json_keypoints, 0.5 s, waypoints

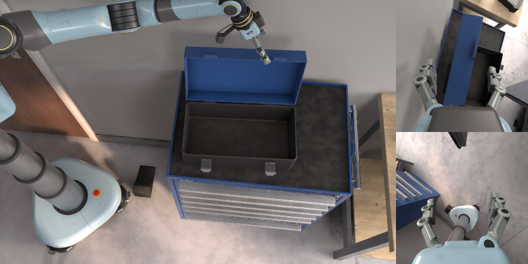R 503 -246 1101, 37 16 -92, -12 -97 -22, 104. L 412 879 1305, 40 32 -86, 83 -52 19, 102. Camera 875 269 2369, -32 23 -92, 62 78 -2
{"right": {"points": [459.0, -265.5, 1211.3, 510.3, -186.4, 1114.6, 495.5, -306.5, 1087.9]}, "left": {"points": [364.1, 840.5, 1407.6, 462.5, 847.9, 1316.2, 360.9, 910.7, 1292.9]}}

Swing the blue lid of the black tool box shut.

{"right": {"points": [459.6, -265.0, 1211.1, 510.9, -185.8, 1114.5, 496.2, -306.0, 1087.7]}, "left": {"points": [394.7, 820.3, 1379.4, 485.2, 831.1, 1285.8, 403.4, 892.3, 1270.7]}}
